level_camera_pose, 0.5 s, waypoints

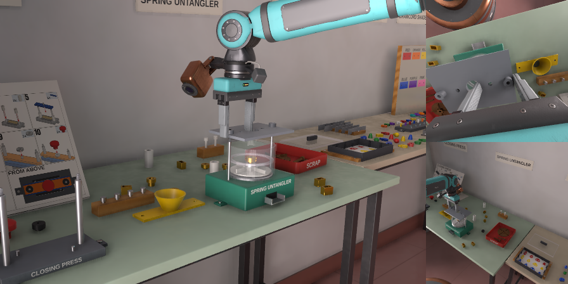R 59 226 1101, 0 100 0, -75 0 -67, 67. Camera 396, 0 23 97, 100 -2 0
R515556525500600500425500433067

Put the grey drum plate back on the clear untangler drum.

R515560525500600500426500433057
